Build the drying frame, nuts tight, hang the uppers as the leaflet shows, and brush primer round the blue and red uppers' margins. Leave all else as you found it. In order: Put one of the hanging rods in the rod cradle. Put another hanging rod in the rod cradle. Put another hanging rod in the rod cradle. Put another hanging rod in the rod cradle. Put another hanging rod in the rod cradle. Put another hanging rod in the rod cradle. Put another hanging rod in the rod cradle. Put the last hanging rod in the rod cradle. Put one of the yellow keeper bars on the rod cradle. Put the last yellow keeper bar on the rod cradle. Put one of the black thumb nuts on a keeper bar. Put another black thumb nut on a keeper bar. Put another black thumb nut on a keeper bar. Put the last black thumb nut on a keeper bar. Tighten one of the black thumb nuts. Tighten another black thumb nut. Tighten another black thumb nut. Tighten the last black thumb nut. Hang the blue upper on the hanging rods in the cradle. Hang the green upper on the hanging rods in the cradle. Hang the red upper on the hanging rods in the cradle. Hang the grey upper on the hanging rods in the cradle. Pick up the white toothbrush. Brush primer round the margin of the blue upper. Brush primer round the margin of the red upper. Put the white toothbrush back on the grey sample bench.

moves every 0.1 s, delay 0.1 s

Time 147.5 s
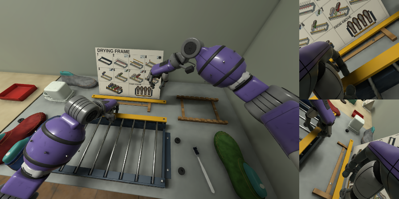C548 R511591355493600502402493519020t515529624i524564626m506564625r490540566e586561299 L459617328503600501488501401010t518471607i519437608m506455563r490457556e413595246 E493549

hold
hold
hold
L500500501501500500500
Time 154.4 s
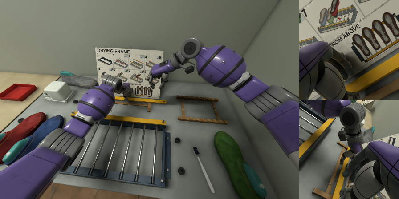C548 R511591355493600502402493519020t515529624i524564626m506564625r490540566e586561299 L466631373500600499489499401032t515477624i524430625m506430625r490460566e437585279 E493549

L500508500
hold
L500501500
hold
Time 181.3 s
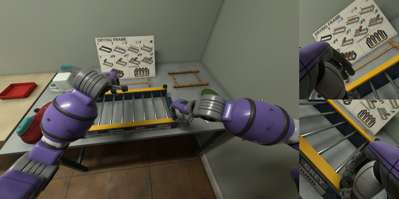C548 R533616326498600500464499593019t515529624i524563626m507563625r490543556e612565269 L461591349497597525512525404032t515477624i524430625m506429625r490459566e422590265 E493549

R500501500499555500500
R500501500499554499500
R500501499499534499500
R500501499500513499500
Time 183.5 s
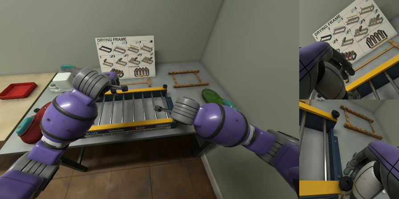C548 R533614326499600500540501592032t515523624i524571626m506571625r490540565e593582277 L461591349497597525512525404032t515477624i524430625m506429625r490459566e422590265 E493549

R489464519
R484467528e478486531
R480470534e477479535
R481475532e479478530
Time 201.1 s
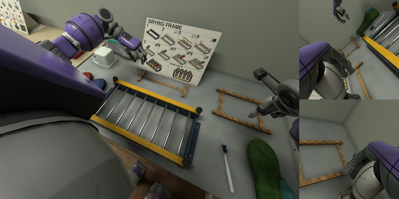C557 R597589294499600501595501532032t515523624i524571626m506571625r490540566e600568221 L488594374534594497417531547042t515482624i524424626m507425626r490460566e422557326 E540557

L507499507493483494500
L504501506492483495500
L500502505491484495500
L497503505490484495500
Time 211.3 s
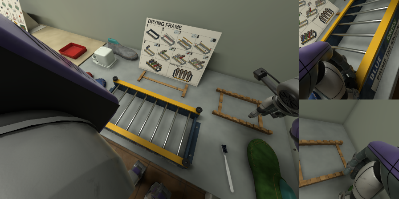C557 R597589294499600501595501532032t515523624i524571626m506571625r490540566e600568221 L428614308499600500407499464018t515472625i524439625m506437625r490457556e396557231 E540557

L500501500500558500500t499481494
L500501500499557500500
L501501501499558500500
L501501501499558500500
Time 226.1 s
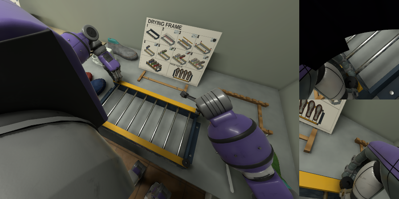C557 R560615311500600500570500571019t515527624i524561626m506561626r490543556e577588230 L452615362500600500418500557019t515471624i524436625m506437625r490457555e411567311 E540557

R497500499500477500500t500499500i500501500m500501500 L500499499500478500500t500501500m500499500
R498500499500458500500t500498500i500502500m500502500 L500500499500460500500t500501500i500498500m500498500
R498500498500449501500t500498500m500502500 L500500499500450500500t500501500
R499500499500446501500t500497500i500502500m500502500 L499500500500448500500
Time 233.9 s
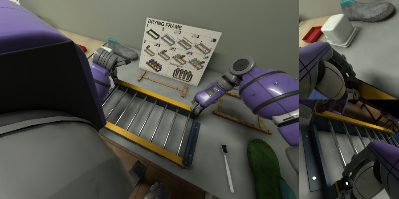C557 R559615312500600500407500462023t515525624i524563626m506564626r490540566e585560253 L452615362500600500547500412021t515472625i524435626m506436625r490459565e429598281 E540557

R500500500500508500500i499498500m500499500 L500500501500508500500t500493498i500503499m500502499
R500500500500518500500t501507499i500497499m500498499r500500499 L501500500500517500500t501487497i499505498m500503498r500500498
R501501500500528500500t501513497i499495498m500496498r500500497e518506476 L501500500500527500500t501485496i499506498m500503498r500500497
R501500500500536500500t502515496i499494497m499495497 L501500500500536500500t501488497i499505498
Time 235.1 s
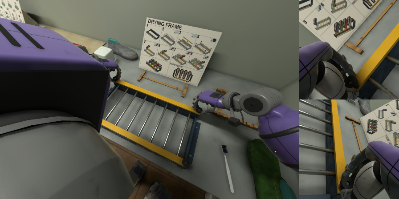C557 R559615311500600500448500585019t513528624i524562626m506563625r490541558e599568223 L452615362499600500422500437019t515470624i524436626m506437625r490459558e402577281 E540557

R499500499500543500500 L500499498500542499500
R499500499500543500500t504511498m500493498r500501499 L500499499500542500500
R499500499500543500500 L500500499499542500500m501507497r500499499
R499500499500542500500 L500499499500542500500
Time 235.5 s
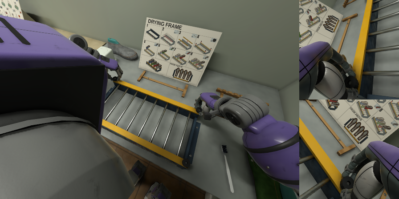C557 R559615311500600500508500600019t513528624i524562626m506563625r490542556e595575221 L452615362500600500400500493019t515470624i523436626m505437625r490458556e401570293 E540557

R499500500499543500500e474518521 L499499499500542500500
R499500499499543499500 L499499499500541500500
R499500499499534499500 L499499500500532501500
R498500499499516499500t505511497 L499499500500515501500
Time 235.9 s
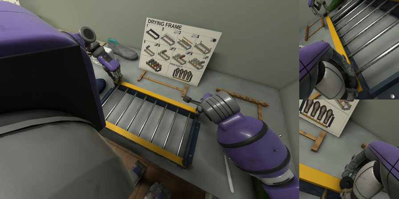C557 R559615311500600501564500577019t514528624i525562626m506563626r490543556e584584228 L452615362501600500414501551019t514470624i524436626m507437625r490457555e406562309 E540557

L499499499
L499499499500501500500
R498500499499500500500 L499499499500500500500
hold
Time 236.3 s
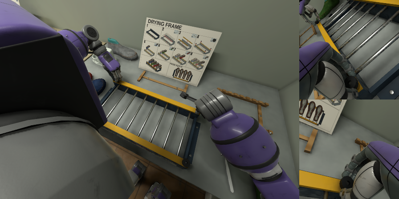C557 R559615311500600501570499571019t515528624i525562626m506563626r490543556e581585231 L452615362501600500419501558019t514470624i524436626m507436625r490457555e408560312 E540557

hold
Rt502505499i499496499m500497499 Lt501493499i500504499m500504499
R498500500499495500500t500499500i500499500m500499500 L499500499500495501500t501500500i500499500m500501500
R498500500499477500500i500501500m500501500 L499500499500478501500t500501500m500499500
R498500499499458500500t500499500i500502500m500502500e530483479 L500500499500459500500t500502500i500498500m500498500
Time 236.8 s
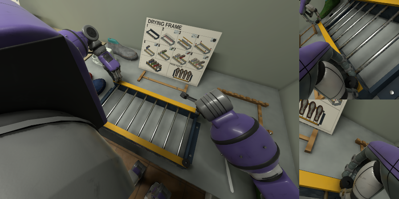C557 R559615311500600501568499573020t515527624i525562626m506563626r490543556e581585230 L452615362500600500417500556020t514471625i524435626m507436626r490457555e408561312 E540557

R499500499499449500500t500498500i500503500m500502500 L500500499500449500500t500502500i500498500e483522456
R499500499500448500500t500497500i500503500m500502500 L499500500500449500500m500498500
R500500500500447501500t500499500m500501499 L499500501501448500500m500499499
R501500500500446501500 L500500500501448500500
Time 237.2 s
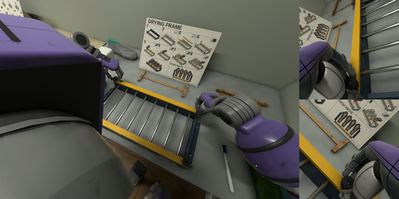C557 R559615311501600500508500600026t514525624i525565626m506566626r490543556e594576222 L452615362500600499400500493025t514473625i524433626m507433626r490457555e402568296 E540557

R501500501500448501500 L500500500500449500500
R501500501500450500500m500501500r500500501 L500500500500451500500e507521471
R501500501500450500500t500501500i499501499r500498504 L500500500500451500500
R501500501500448501500r500499505 L501500500500449500500
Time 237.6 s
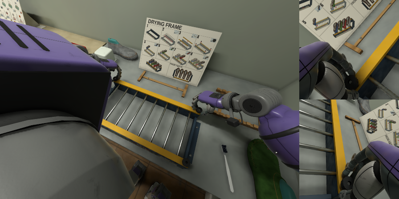C557 R559615311501600500436501576027t514525624i525567626m506567625r490543556e600566225 L452615362500600500432499426026t514473625i524432626m507432625r490457555e401576281 E540557

R499499501500446501500r500499505 L501501501500448500500t501500500r500501503
R499499501500446500500r500499506 L500500501500447500500e537534503
R499500500500447500500 L499500501500448500500r500501505
R499500500499450500500t500501500m500499500 L500500500500451501500r500501505
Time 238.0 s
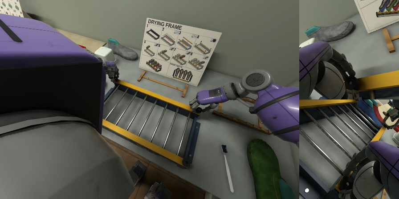C557 R559615311500600500400500509027t515526624i524567625m506568625r490541563e594562241 L452615362501600500502500400026t514473625i524432626m507432625r490458558e413589277 E540557

R499499500499466499500 L501500500500467501500r500501505
Lr500501504
R500500499500498499500t500502500
hold
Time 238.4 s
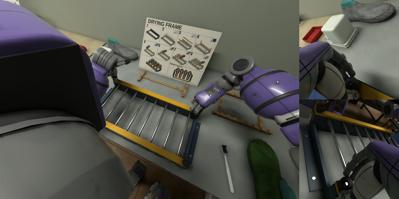C557 R559615311500600500408500462027t515525625i524568625m506567625r490540565e586559253 L452615362501600500548500412026t515474625i524432626m507432625r490459563e425596282 E540557

Ri500499500m500497500r500500501 Lt500497500i500504500m500502500r500500502
Rt500501500i500496501m500495500 Lt500494500i500507500m500505500
R500500500500501500500m500495500 L499500500500501500500
R500500500500502500500i500495500m500495500 L499500500500502500500t500500499i500502499m500505500
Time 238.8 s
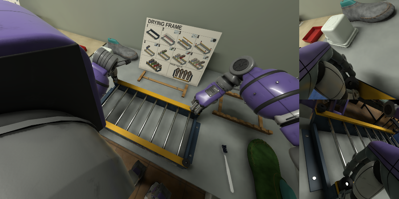C557 R559615311500600500408500462025t515525625i524567625m506565626r490540566e586559253 L452615362500600500548500412023t515473625i524435626m507434625r490460566e424596282 E540557

R500500500500503500500i500493500m500497500 L500500500500503500500m500505500
R500500500500511500500i500493499m500500499 L500500500500511500500t500492498i499506498m500502499
R501500500500522500500t501505499i500498499m500498499 L501500500500521500500t501486497i499508498m499502498r500500497
R501501500500533500500t501511498i499497498m500495498r500500498e519508472 L501500500500532500500i499507499m499502498
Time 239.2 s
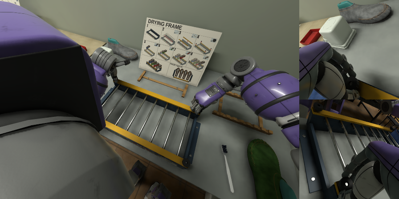C557 R559615311500600500405500469022t514525625i524561626m506562626r490540566e588560251 L452615362500600500541500409021t515473624i524437625m507438626r490460566e423595281 E540557

R501501500500539500500t502515496i498495497m500493497r500500497 L501500500500538500500r500500497
R500500500500542500500 L500500500500541500500i498507498m500504498r500500497
R500500500500543500500t503514496i499494498m500492497r500500497 L500500499500541499500t501487497i498508498r500500497
R500500500501542501500t503513497r500500497 L500500499500541499500t501485496i498509497m500505498
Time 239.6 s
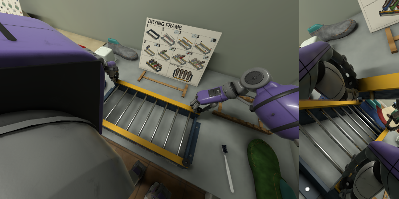C557 R559615311501600500403501522019t514527624i524561625m506562625r490540564e595563238 L453615362499600500489500401019t515471624i524437626m506437625r490459562e410586277 E540557

R500500499501543501500e513502469 L500500499500542500500m500506498r500500497
R500500499500543500500r500500497 L500500499500542500500i499510497
R500500499500543500500 L500500499500541500500r500499497e489479519
R499500499500543500500i498493498r500501497 L499500499500542499500
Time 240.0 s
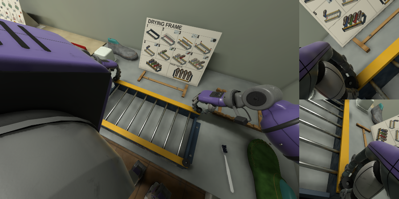C557 R559615311501600500434501575019t514528624i524562625m507562626r490540561e600565225 L453615362500600500434500425019t514471624i524437626m506437625r490459559e400574281 E540557

R499500499500543500500 L499500498500542500500
R499500499500542500500 L500500498500541500500r500499499
R499500499501543500500t504512497r500501498 L499500498499542500500
R499500499500543500500 L499500499499542500500
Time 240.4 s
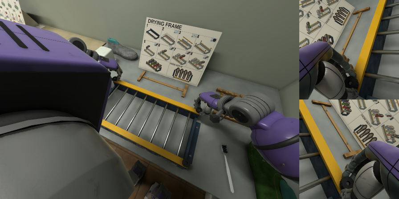C557 R559614311500600499491501600019t514528624i524562625m507562626r490541558e598571222 L452615362500600501403500477018t514470624i525437626m506437625r490458557e399567292 E540557

R499500499500542500500 L499500499500542500500
R498500499500542499500 L500500499500542500500
R498500499499542499500 L499500500500540501500
R498500499499527499500 L499499500500525501500
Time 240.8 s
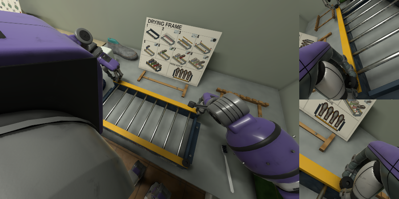C557 R559614311500600501551500586019t514528624i524562625m507562626r490542556e588580227 L452615362501600500407501538018t513471624i525438626m506437625r490458556e404560307 E540557

R498499499500511499500 L499499500500510500500
L499500499500502500500
hold
Rt502510497i499494498m499493497r500501500 Lt503489497i498508498m500506498r500499499
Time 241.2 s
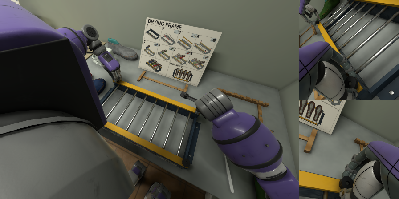C557 R559614311500600501570499571019t515528624i524562625m507562626r490542556e583583231 L452615362501600500418501558018t513470624i525437626m506436625r490458556e407557313 E540557

R498500499499499500500t501504499i500498499m500497499 Lt501496499i499503499m500502499r500499500
R498500500499496500500t500499500i500501500m500501500r500499500 L499500500500496500500t500501500i500499500m500499500r500501500
R498500500499479500500i500501500r500499500e515490489 L500500499500480500500t500501500i500499500m500499500r500501501
R498500500500460500500t500498500i500502500m500502500 L500501499500460501500t500502500i500499500m500499500e482513467
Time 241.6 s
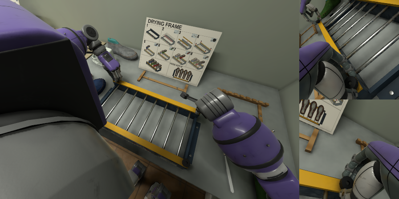C557 R559615311500600500566500575022t515527624i524563625m506564626r490542556e583583231 L452615362500600499416501554021t513471624i525436626m506435626r490458556e407557313 E540557

R499500499500450500500t500497500i500502500m500502500 L499500499501450501500t500502500i500498500m500498500
R499500499500448501500i500502500 L499500500501448500500t501503500i500497500m500497500
R500500500500448501500t500499500m500501499 L499500501500449500500t500502500
R501500500500447500500t500501500 L500500501500448500500
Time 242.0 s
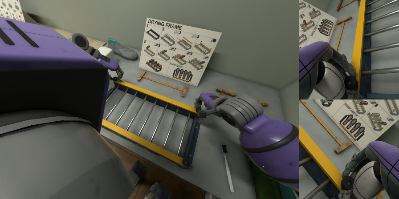C557 R559615311500600500499500600027t515524624i524566625m506567626r490542556e595575223 L452615362499600500401499484027t513474624i525433626m506432626r490458557e400564297 E540557

R501499500500449500500e516470508 L500500500500451499500m500501500
R501499501500450501500i500501500 L500500500501452499500e502518470
R502499501500451501500r500500501 L500500500500452500500
R501499501500451501500m500501500r500499505 L501499500500451500500
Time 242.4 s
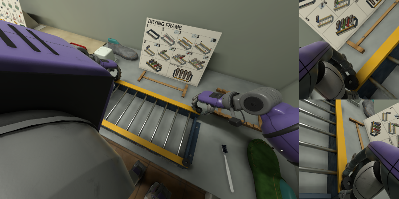C557 R559615311501600500432500573026t515525624i524566626m506567625r490542556e602563225 L452615362500600500436500423027t513475624i525432626m506432626r490458557e398571282 E540557

R500500501500448500500t500501500r500499507 L501501500500449500500t501499500r500501504e525535492
R499500501500448500500r500498506 L500500501500450500500r500501505
R499500500500447500500r500499505 L500500501500448500500i499500499r500502506
R499499500500447500500i499500500r500500503e471484547 L500500501500448501500t501499500r500501505
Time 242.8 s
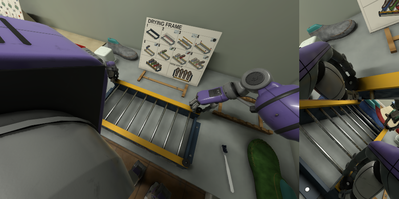C557 R559615311500600500400500506027t515526624i524567626m506568625r490540563e596561239 L452614362501600500505500400027t514474624i525432626m506433626r490459561e407584278 E540557

R499500500499461500500 L500500500500462501500r500500504
R500499501499480499500 L500500500500481501500
Lr500500501
hold
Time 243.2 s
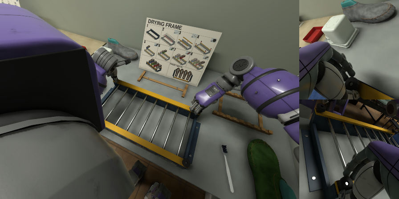C557 R559615311499600500408499461027t515525624i523567626m506568625r490540565e587556253 L452615362500600501548501412026t514474625i524432625m506433626r490459565e419592284 E540557

Ri500499500m500499500r500500501 Lt501499500m500501500r500500501
R500500500500501500500i500495500m500495500 L500501500499501500500t501494500i500504500m500506500
Ri500495500 L500501500499502500500
R500500499500502500500i500494500m500495500 L500500500500502500500t500499500i500504500m500506500
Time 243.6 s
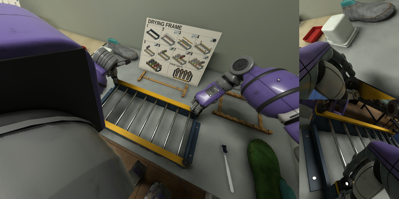C557 R559615311500600500408500462024t515525624i523564626m506565625r490540566e587556254 L452615362500600500547500412022t515472625i524434625m506436626r490459566e419592284 E540557

Ri500499500m500495500 L499500501500502500500t500498499i500501500m500502499
R500500500500509500500m500495500 L500500500500508500500t501492498i499502499m500503498r500500499
R500500500500519500500t501504499i500497499m500499499 L501500500500518500500t501486496i499504498m500505497r500500497
R500501500500529500500t501509498i499494498m500498498r500500498e519504475 L501500500500529500500t501484496i499505499
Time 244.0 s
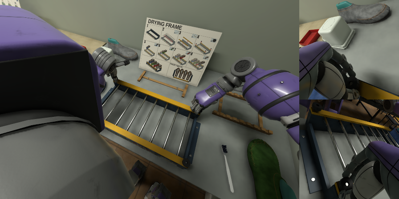C557 R559615311500600500404500471022t514525625i524563626m507561626r490540566e588557252 L452615362500600500539500408020t515472625i524435625m506438625r490459566e418591283 E540557

R501501500500537500500t502514497i499492498m499495497r500500497 L501500500500536500500m500506498r500500497
R501500500500542500500t502514497 L501500500500540500500r500500497
R500500500500543500500t503513497i499492498m500494498r500500497 L501500500500541499500t500487496i499506498
R500500500500543500500r500500497 L500500499500542499500r500500497
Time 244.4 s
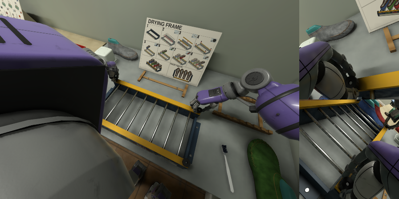C557 R559615311501600500403501525019t513527624i524562626m506562625r490540563e597559240 L453615362499600499487499401019t516470624i524435625m506437626r490459562e407583279 E540557

R500500500501543501500e515499469 L500500499500542499500
R500500499501543501500r500500497 L500500499500541499500m500507497r500499497
R500500499500543500500 L501500499500541500500e490478517
R499500498500542500500m499493497r500501497 L500500499500542500500
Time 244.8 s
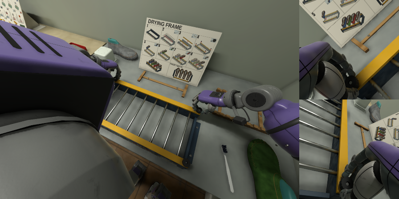C557 R559615312500600500437501577019t514527624i524561626m507562625r490540560e602559227 L452615362500600500432500427019t515470624i524435625m506437626r490459559e397570281 E540557

R499500498500542500500 L500499498500542499500t500488497r500499498
R499500499500543500500 L500499498500542499500
R499500499501543500500t504512497r500501498 L500500498500541500500
R499500499501543500500 L500500498500542500500
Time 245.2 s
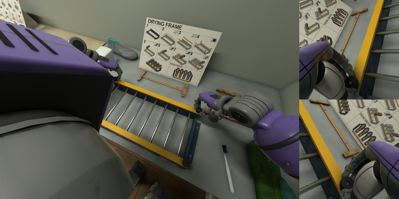C557 R559615311500600499493501600019t513528624i524562626m506562625r490541558e601564223 L452615362500600500402500479019t515470624i523435625m506437626r490458556e397563292 E540557

R499500499500543500500 L500500498499543500500
R499500499499543499500 L500500499499542501500
R498500499500542499500 L499500499500541501500
R498500499500533499500e478512521 L498499499500531500500
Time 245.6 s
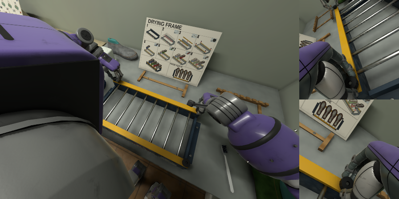C557 R559615311500600500554500584019t514528624i524562626m506562625r490542556e593574228 L452615362500600500408500540019t514470624i523436625m506437625r490458556e402556307 E540557

R498499499500515500500 L498499499500514500500
L499499499
hold
Rt503511497r500501500 Li500505499r500499499
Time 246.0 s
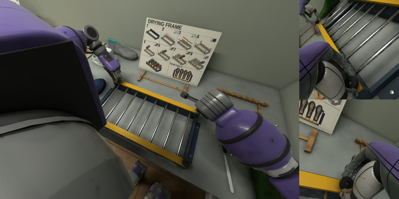C557 R559615311500600501570500571019t515528624i524562626m506562625r490543556e588577233 L452615362501600500418500558019t514470624i524435625m506436626r490457556e406554314 E540557

Rt501505499i499496499m500497499 Lt501494499i500503500m500504499
R498500499499499500500t500499500i500501500m500501500r500499500 Lt500501500i499500500m500499500r500501500
R498500499499487500500r500499500 L499500499500488500500i499499500r500501501
R498500500500469500500t500498500i500501500m500501500 L500501499500470501500t500502500i500498500m500499500
R499500499500457500500t500498500i500502500m500502500 L500500499500457501500t500502500i500498500m500499500
R499500499500450500500t500497500e528475478 L499500499500451500500
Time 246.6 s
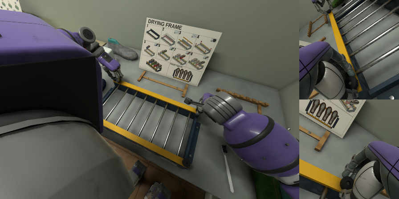C557 R559615312500600500546500589023t515526624i524564626m506565626r490542556e591575230 L453615362500600500405500533024t514473625i523433626m506434626r490458556e403554310 E540557

R499500499500449500500t500499500i500502499m500501499 L499500500500450500500i500500499m500499499
R500500500500449501500t500501500i500501500 L499500500500450500500i500502500
R500500500500451501500e515468502 L500500500501451500500i500502500
R501499500500454501500 L500500500501454499500e496513470
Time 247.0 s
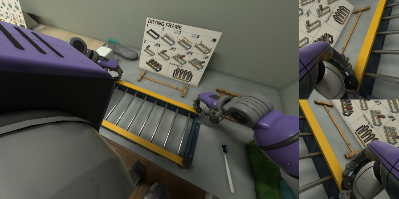C557 R559615311500600499473501596026t514525624i525566626m506567625r490542556e601564223 L452615362499600500408499460025t514473624i524433625m506433625r490458557e396561292 E540557

R502499501500455500500 L500500500500456499500
R501500501500455500500 L500500501500456500500i500502499
R500499501500453501500 L500500501500454500500e515529487
R499500501500450501500i500502499m500501500r500499504 L500500501500451500500
